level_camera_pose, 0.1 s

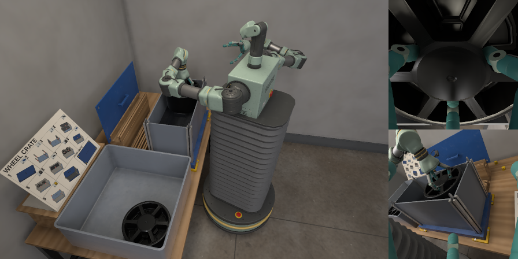R 217 767 1615, -96 13 -26, -2 86 51, 142, tips 0 -82 146, 71 41 146, -71 41 146. L -98 923 1401, 0 100 0, -31 0 95, 81, tips 0 47 146, 43 -25 146, -41 -24 146. Base. Camera 1892, -2 68 73, 100 3 0
R554692654404513474498586551142t500500500i500500500m500500500 L476731600500600500469500595081t500500500i500500500m500500500 B500500500

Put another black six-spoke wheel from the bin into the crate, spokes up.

Rt500499501 L476733600500600500469500595066t500468490i456524482m543521483
